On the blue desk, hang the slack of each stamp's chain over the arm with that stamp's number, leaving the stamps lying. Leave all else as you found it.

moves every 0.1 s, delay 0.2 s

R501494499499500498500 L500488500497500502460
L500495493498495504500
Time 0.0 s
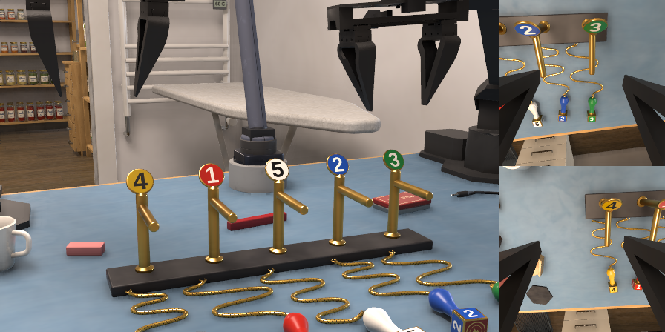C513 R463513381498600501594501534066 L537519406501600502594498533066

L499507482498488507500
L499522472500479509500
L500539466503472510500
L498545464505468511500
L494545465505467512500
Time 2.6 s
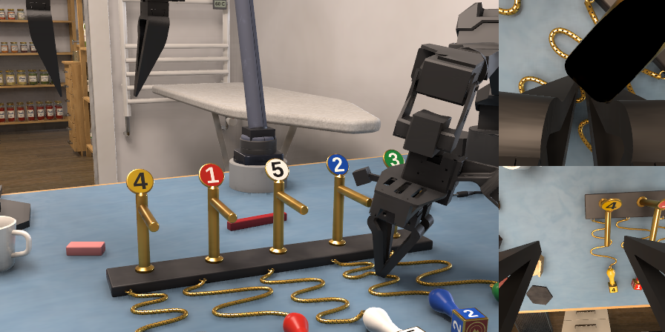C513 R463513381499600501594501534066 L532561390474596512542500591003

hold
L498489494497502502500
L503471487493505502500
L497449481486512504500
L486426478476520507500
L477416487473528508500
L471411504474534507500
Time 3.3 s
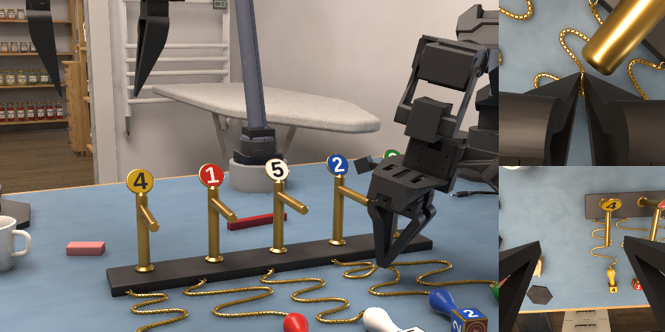C513 R463513381499600501594501534066 L532558388474596510547504588002

L471411516478533505500
L477422521483527504500
L486441515487518504500
L495456507
hold
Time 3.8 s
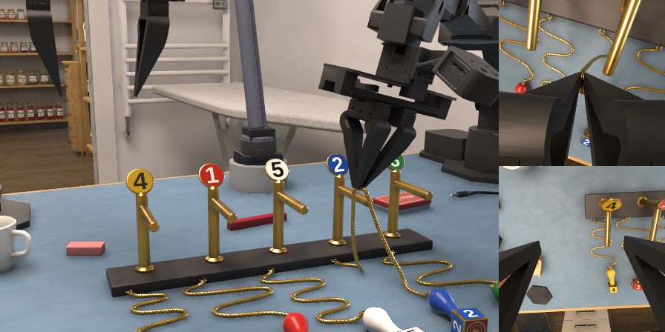C513 R463513381499600501594501534066 L524535390470595497578527556002

hold
hold
hold
hold
hold
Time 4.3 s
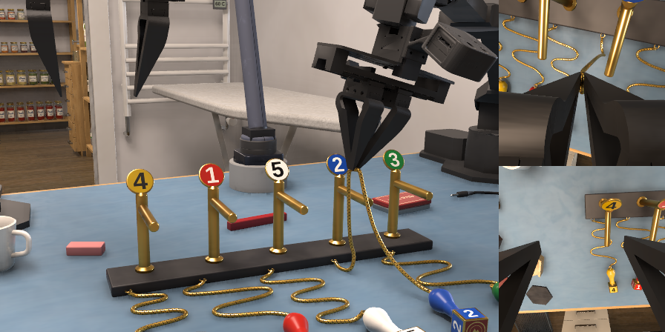C513 R463513381499600501594501534066 L523532391469595496581529552002

L507474502496501504500
L514474505498501504500
L520475509500501503500
L522479513503501500500
L515492516509503497500
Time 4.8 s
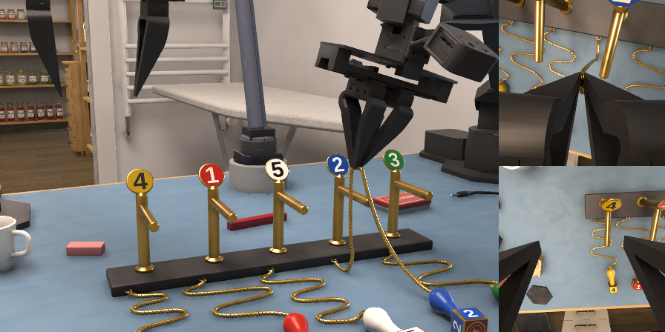C513 R463513381499600501594501534066 L525532392468595497581529551002

L506503519513505494500
L504511517515506493500
L507518513514505494500
L505509508508504496500
L503499503503502499500
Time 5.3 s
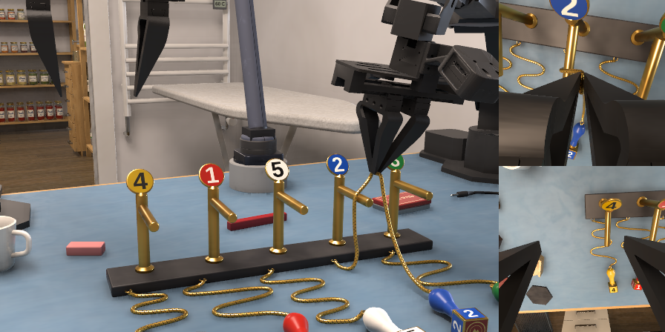C513 R463513381499600501594501534066 L531536398476596515585513551002

hold
hold
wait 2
L498490498498500502512
L498490497497501502500
L504493489493509502500
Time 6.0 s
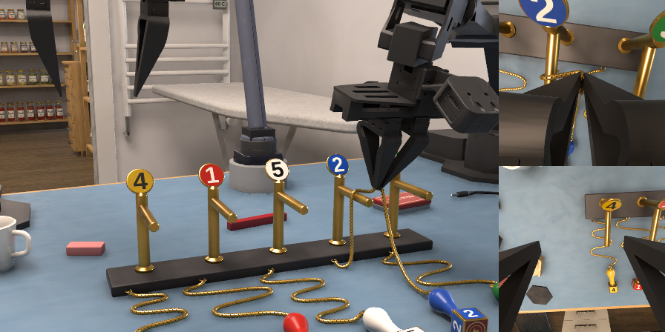C513 R463513381499600501594501534066 L532540401480596522587507549002

L513496479489519502500
L522503471485529502500
L530510467485535500500
L533519469487538498500
L531526475489539497517
